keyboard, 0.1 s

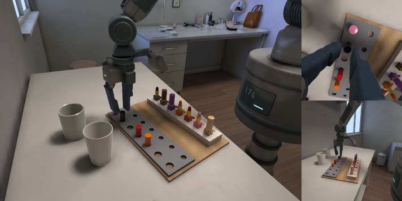R -76 352 570, 0 100 0, 80 0 60, 25. Base. Camera 419, 1 50 87, 100 -3 0

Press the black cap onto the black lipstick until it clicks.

> f5
